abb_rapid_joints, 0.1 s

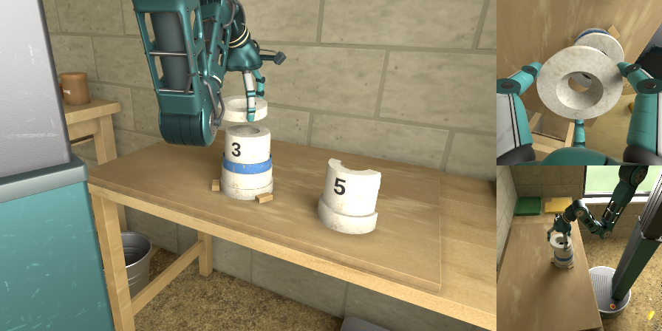R joints -37 11 133 -20 -101 -159, 399 192 233, 10 8 -99, -99 -9 -11, 123, tips 0 -70 153, 61 35 153, -59 34 153. Torso joints 717. Base. Camera -148 -420 412, 63 67 -38, 73 -68 2
MoveAbsJ [-36.5,10.9,133.1,-19.6,-100.5,-158.6], vmax, fine, tool0;
g_MoveTo 122.7;
Set_thumb [0.0,-70.1,153.2];
Set_index [61.0,35.2,152.9];
Set_middle [-59.3,34.2,152.8];
Set_torso [717.2];
Set_base [0.0,0.0,0.0];

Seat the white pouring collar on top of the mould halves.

MoveAbsJ [-33.9,10.9,132.0,-20.4,-104.7,-159.8], vmax, fine, tool0;
g_MoveTo 107.5;
Set_thumb [0.0,-64.3,154.0];
Set_index [52.1,28.8,154.0];
Set_middle [-49.8,27.8,153.8];
